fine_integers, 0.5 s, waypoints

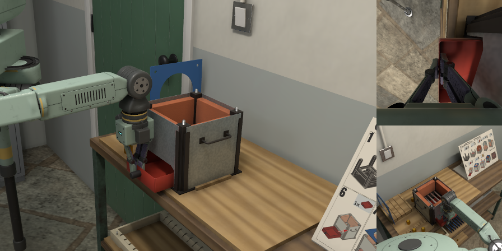R 574 -152 38, 1 1 -100, 80 60 2, 3. Base. Camera 691 -1162 600, 1 92 -39, 100 0 4
57450,-15201,3816,14037,28014,219,254,0,0,0

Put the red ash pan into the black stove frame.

57451,-15200,3812,14038,28013,223,2800,7,-12,0
